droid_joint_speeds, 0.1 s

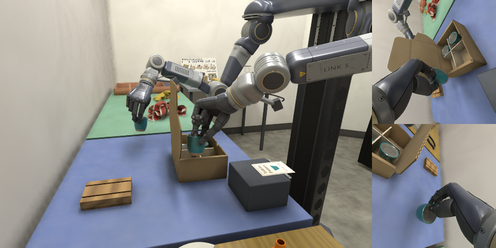R joints 21 37 -3 74 35 -81 -70, 610 -272 117, 26 -10 -96, 62 78 8, 0, tips 15 42 124, 23 54 125, 6 51 125, -10 41 58, -21 41 53. L joints 44 80 -103 88 104 -30 -74, 558 77 147, 51 -9 -85, 7 100 -6, 1, tips 14 -39 124, 24 -52 125, 6 -57 125, -10 -42 57, -22 -42 51. Torso joints 578. Base. Camera 868 531 374, -48 -82 -32, -86 51 -1

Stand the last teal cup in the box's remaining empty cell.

[0.24, -0.41, 0.04, 0.78, 0.26, -0.63, -0.25, 1.00, 0.000, 0.000, 0.000, 0.000, 0.000, 0.000, 0.000, 0.000, 0.000, 0.000, 0.000, 0.000, 0.000, 0.000, 0.000, -0.34, 0.13, -0.25, 0.16, -0.54, 0.43, 0.95, 1.00, 0.000, 0.000, 0.000, 0.000, 0.000, 0.000, 0.000, 0.000, 0.000, 0.000, 0.000, 0.000, 0.000, 0.000, 0.000, 0.000, 0.000, 0.000, 0.00]
